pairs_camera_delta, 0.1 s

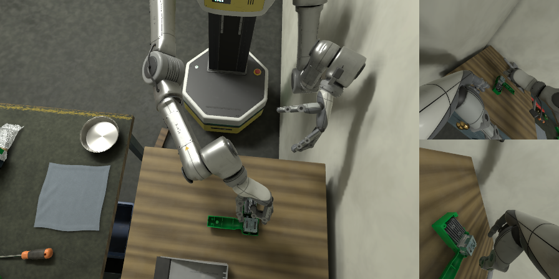R 124 226 811, -6 89 44, 99 11 -9, 31, tips 13 18 134, 17 83 136, 7 47 80, -11 44 72. L 231 -31 828, -90 34 28, -38 -92 -10, 104, tips 9 10 133, 25 -112 135, 6 -113 135, -11 -113 131. Camera 936, -1 -32 -95

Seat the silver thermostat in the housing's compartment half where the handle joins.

R: position x=-15 y=-35 z=-24 rotation rx=+0.1 ry=+0.4 rz=-0.2 grip=+1 thumb thumb_x=+0 thumb_y=+0 thumb_z=+0 index index_x=+0 index_y=+0 index_z=+0 middle middle_x=+0 middle_y=+0 middle_z=+0 ring ring_x=+0 ring_y=+0 ring_z=+0 | L: position x=+0 y=+0 z=+0 rotation rx=-0.1 ry=+0.1 rz=-0.1
